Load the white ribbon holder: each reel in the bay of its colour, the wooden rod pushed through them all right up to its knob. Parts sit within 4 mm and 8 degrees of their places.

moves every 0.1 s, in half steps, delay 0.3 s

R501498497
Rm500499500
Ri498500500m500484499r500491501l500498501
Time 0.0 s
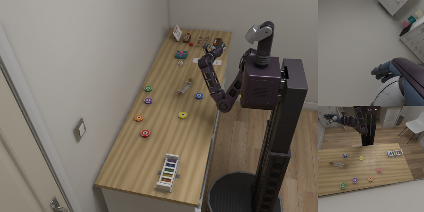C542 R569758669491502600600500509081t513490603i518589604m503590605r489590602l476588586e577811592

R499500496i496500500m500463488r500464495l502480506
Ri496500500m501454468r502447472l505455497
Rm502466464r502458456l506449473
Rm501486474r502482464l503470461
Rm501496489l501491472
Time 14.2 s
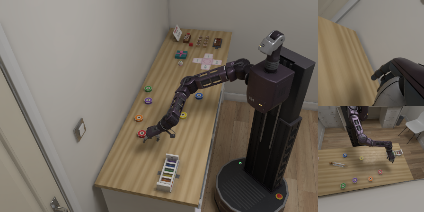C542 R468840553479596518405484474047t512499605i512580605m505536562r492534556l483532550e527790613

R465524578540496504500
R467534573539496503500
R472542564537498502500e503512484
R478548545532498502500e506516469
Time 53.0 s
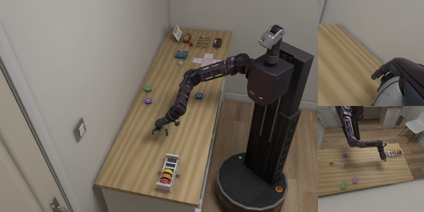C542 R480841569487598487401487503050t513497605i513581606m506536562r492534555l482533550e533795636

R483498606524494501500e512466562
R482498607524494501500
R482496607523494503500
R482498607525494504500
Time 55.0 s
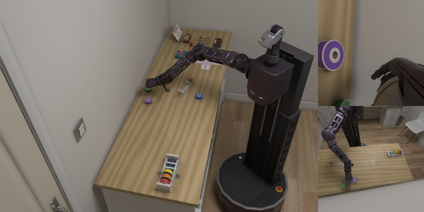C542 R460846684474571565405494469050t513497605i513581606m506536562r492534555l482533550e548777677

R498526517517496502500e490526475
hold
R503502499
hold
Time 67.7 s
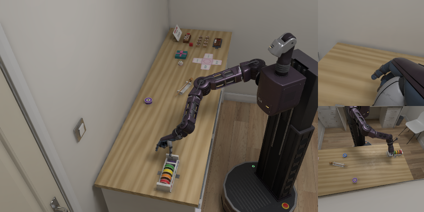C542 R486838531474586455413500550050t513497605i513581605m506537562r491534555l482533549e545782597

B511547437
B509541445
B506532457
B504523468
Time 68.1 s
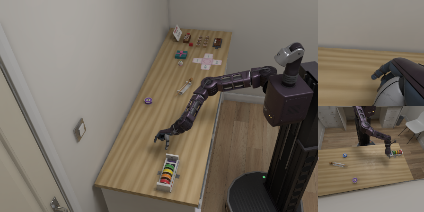C542 R483838544465586462426500567050t513497605i513581605m506537562r491534555l482533549e555782597

B502514481
hold
hold
hold
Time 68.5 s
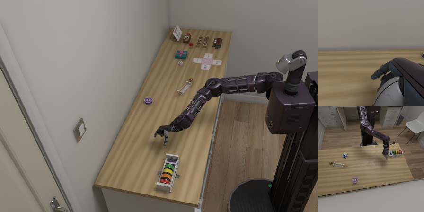C542 R482838553461586467436500577050t513497605i513581605m506537562r491534555l482533549e561782595

hold
hold
R504492501508498497500
R510488512513494492500
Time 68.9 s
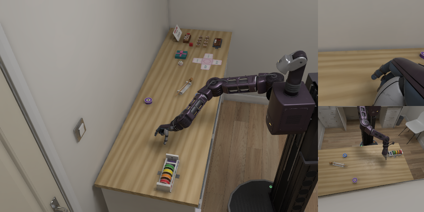C542 R482838554460586467437500578050t513497605i513581605m506537562r491534555l482533549e562782595

R520484533520492486500
R531486551526490483500
R541488572530490483500
R547492585531488480500e519468562
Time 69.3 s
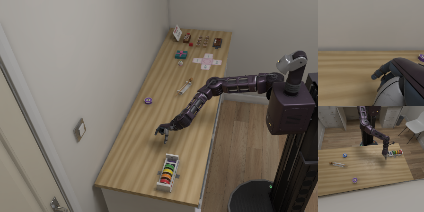C542 R483837555463588471436498576050t513497605i513581605m506537562r491534555l482533549e562780595

R550496591531488480500e523468563
R552498591529488481500e527472562
R554500590527490481500e528466558
R552500592528490483500e527462552
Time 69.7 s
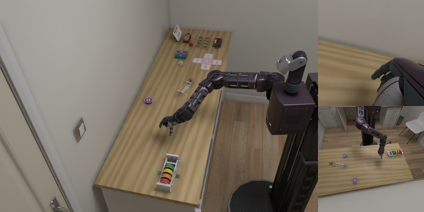C542 R491835570476596487429492570050t513497605i513581605m506537562r491534555l482533549e564775606

R553504594528490483500e531468551
R553506594528490483500
R552504592526490483500
R554508592526490483500
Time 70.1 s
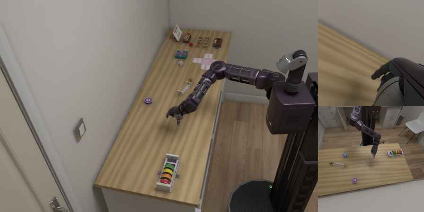C542 R502835590489599505423488562050t513497605i513581605m506537562r491534555l482533549e570768617

R554508592526492483500
R552510592528492483500
R552510591526490483500
R552512592526490483500
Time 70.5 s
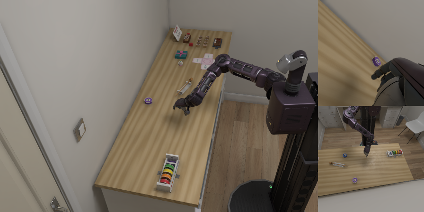C542 R513837610500597523417487554050t513497605i513581605m506537562r491534555l482533549e578765628

R552514592528490483500
R552518591528490483500
R554520590528490483500
R554522590528490483500e554524531
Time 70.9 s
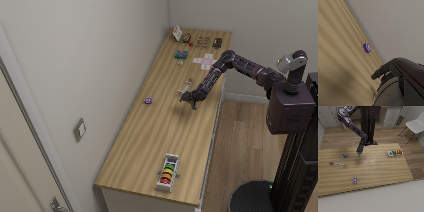C542 R525839631509591541412488546050t513497605i513581605m506537562r491534555l482533549e588765637

R552526589530488483500e549532526
R549530587531488482500e542532519
R543532574530490483500e526528510
R534532557528490483500e515528504
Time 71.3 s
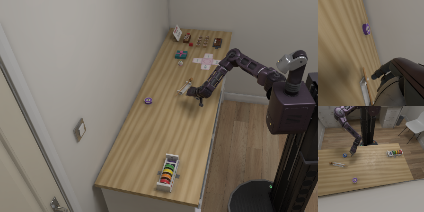C542 R536843651516579558407492537050t513497605i513581605m506537562r491534555l482533549e598768644

R523532537522492486500e506528499
R514528520516494489500
R505518507509496494500
hold
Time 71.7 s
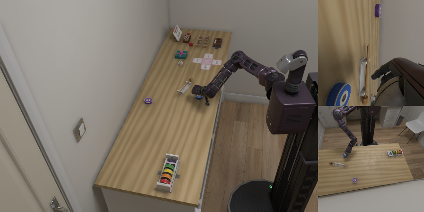C542 R545849667520563575404497528050t513497605i513581605m506537562r491534555l482533549e604774646

hold
hold
hold
R499520496
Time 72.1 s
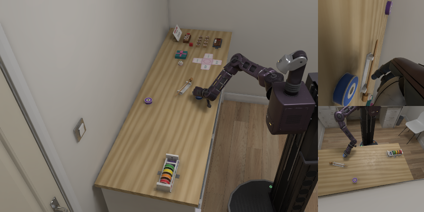C542 R547853670521556580403500525050t513497605i513581605m506537562r491534555l482533549e603777646

R497540494
R497546496
R500538498
R502522498
hold
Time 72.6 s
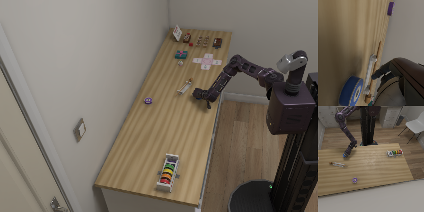C542 R547857670521556580403500525050t513497605i513581605m506537562r491534555l482533549e601780644

hold
hold
Rt499512500i500489500l501499501
hold
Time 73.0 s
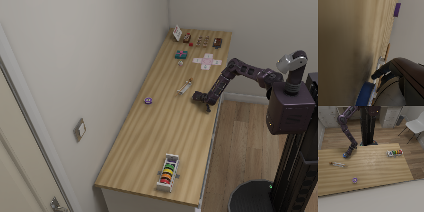C542 R546863670521556580403500525050t513497605i513581605m506537562r491534555l482533549e599783642

Rt500511500i500490500
Rt500501500i500499500
Rt500506500i500494500m500500499r500500499l500500499
Rt501511499i501488499m500500497r500500497l500500498
Rt501514498i501486498l501500498
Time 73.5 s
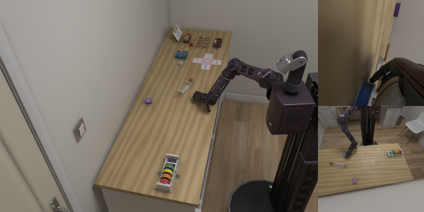C542 R546863670521556580403500525033t513508605i513571606m506537562r491534555l482532550e599783642

Rm500500497l501500498
R500486498t501516498i502484498m500500497r500500498l501500498
R500466498t501517498r500500498
R495448483490500504500i501484498m500500497r500500498l500500498
R486444456479500506500
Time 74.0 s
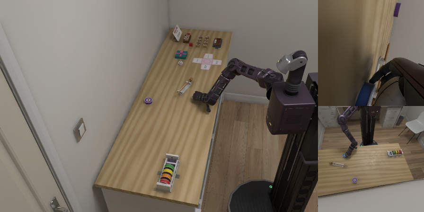C542 R546863670521556580403500525030t513510604i513568605m506537559r491534552l483533548e599783642

R478446429471500507500m500500498r500500498l500500498
R470454410471500507500m500500498r500501498e494476501
R467464400473500507500e481482493
R464470395473500507500e469486487
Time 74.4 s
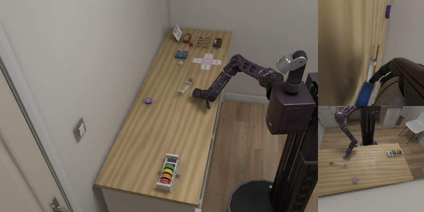C542 R545854666519562576403500525030t513510605i513568605m506537555r492534550l482533546e603778645

R466474396475500506500m500501499r500501499l500501499
R466476396477500506500
R466480396477500506500
R466482394477500506500
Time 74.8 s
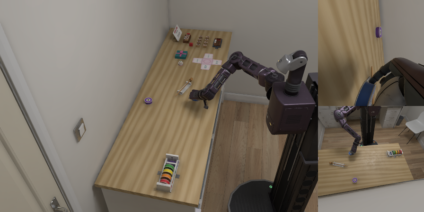C542 R538847646516577561403500525030t513510605i513568605m506537554r492535549l482533544e600774645

R468482394476500504500e449490464
R466484394476500504500e444478459
R466484394477500506500e441472451
R466486394477500506500e449480454
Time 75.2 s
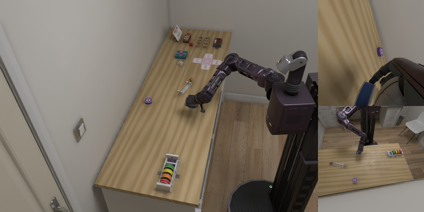C542 R530843624512587547403500525031t513510605i513568605m506538553r492535548l482534544e592774640

R466486394477500506500e451480450
R466488396477500506500e455486449
R466488394479500506500e458498446
R466488394479500506500e462510446
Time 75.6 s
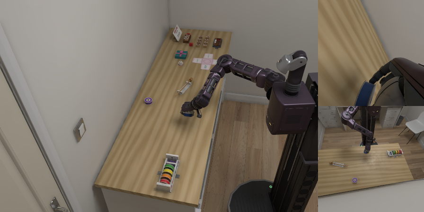C542 R522840601508594532403500525031t513510605i513568605m506538553r492535548l482534544e580769630

R468492394477500506500e467508447
R468494394475500506500
R466494394475500508500
R466496396477500508500
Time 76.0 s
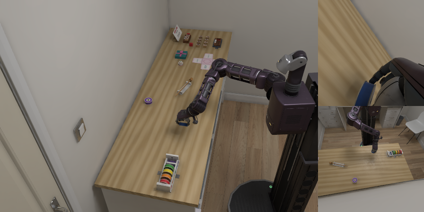C542 R514838579505598517403500525031t513510605i513568605m506538553r492535548l482534544e571768619

R466498394477500506500e477518439
R468500394475500506500
R468502396473500509500
R468506396471500509500
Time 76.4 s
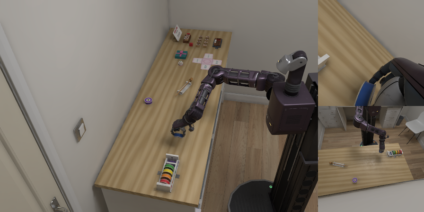C542 R507837557500600500403500525031t513510605i513568605m506538553r492535548l482534544e564772606

R470514408469500509500
R477522425469500509500
R485530450475500508500
R494536477487500504500
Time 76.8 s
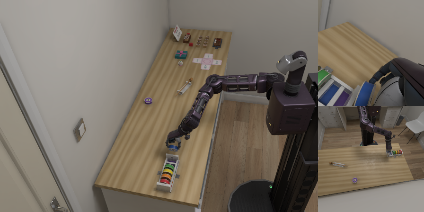C542 R499838535496598481403501525031t513510605i513568605m506538553r492535548l482534544e560777593

R499532494
R502516500
hold
hold
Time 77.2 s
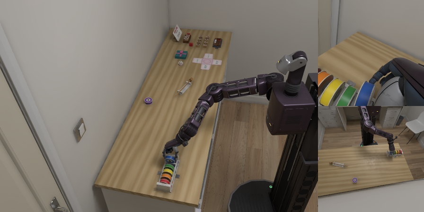C542 R495844523491593464403501526030t513510605i513568605m506538553r492535548l482534544e561785586

R501508496502498502500
R501516494506496501500
R501518494508498499500
R501514496
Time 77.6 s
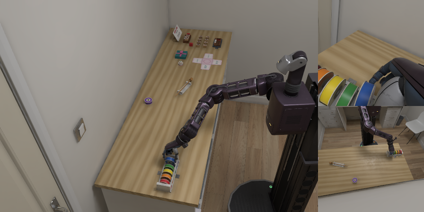C542 R495846523491593464403500526031t513510605i513568605m506538553r492535548l482534544e561787585

R501508496498500500500
R501506496490500504500
R502508502483500505500
R505512507477500506500e509518531
